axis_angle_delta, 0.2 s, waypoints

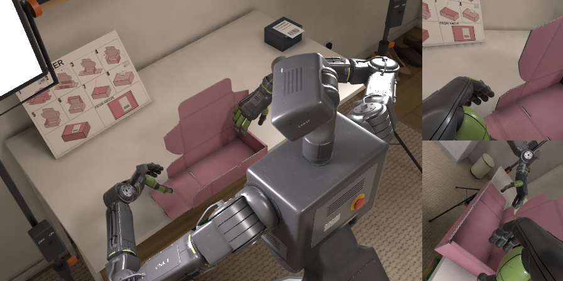R 421 -161 915, 20 0 -98, 5 100 1, 53, tips 15 13 124, 21 81 125, 4 81 125, -13 82 122, -27 84 109. L 487 157 849, -19 -71 -68, -97 25 1, 80, tips 15 1 124, 21 -94 125, 4 -94 126, -12 -95 122, -27 -95 107. Base. Camera -431 566 2017, 58 -38 -72, -62 -78 -9

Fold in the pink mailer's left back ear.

right position: -0.1 4.0 -0.5; rotation: 0.03 0.72 -0.70 2.2; gripper: 5.4; thumb: 0.0 0.0 0.0; index: 0.0 0.0 0.0; middle: 0.0 0.0 0.0; ring: 0.0 0.0 0.0; little: 0.0 0.0 0.0
left position: 0.7 0.4 0.0; rotation: 0.00 -0.02 -1.00 1.2; gripper: 8.0; thumb: 0.0 0.1 0.1; index: 0.0 0.0 0.1; middle: 0.0 0.0 0.0; ring: 0.0 0.0 0.0; little: 0.0 0.0 0.0
base: 0.0 0.0 0.0
